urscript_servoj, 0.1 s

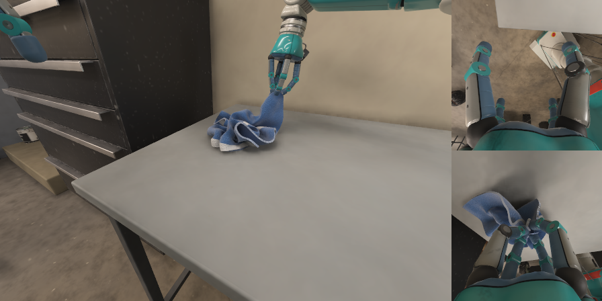R joints 75 55 -57 64 -85 95 50, 572 -331 922, -6 20 -98, -90 42 14, 6, tips 0 -4 121, 16 0 123, 0 15 125, -5 0 127. L joints 100 55 -71 118 -72 91 -6, 369 137 1005, -1 1 -100, -1 -100 -1, 126, tips 0 73 123, 73 0 123, 0 -73 123, -73 0 123. Torso joints 379. Base. Head -20 29. Camera 163 -31 997, 82 -30 -48, -34 -94 0
servoj([1.3169, 0.9607, -0.9878, 1.1132, -1.4791, 1.6643, 0.8737]) # right
rq_move(243) # right
set_thumb([0.000, -0.004, 0.121]) # right
set_index([0.016, 0.000, 0.123]) # right
set_middle([0.000, 0.015, 0.125]) # right
set_ring([-0.005, 0.000, 0.127]) # right
servoj([1.7458, 0.9563, -1.2400, 2.0517, -1.2485, 1.5877, -0.1057]) # left
rq_move(0) # left
set_thumb([0.000, 0.073, 0.123]) # left
set_index([0.073, 0.000, 0.123]) # left
set_middle([0.000, -0.073, 0.123]) # left
set_ring([-0.073, 0.000, 0.123]) # left
set_torso([0.379])
set_base([0.000, 0.000, 0.0000])
set_head([-0.3504, 0.4998])

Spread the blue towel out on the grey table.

servoj([1.3253, 0.9891, -0.9833, 1.1647, -1.4788, 1.6751, 0.8947]) # right
rq_move(255) # right
set_thumb([0.000, 0.001, 0.117]) # right
set_index([0.000, 0.000, 0.114]) # right
set_middle([0.000, -0.006, 0.113]) # right
set_ring([0.019, 0.000, 0.113]) # right
servoj([1.7463, 0.9569, -1.2396, 2.0538, -1.2482, 1.5874, -0.1040]) # left
set_ring([-0.072, 0.000, 0.123]) # left
set_base([0.000, 0.000, -0.0005])
set_head([-0.3491, 0.4998])
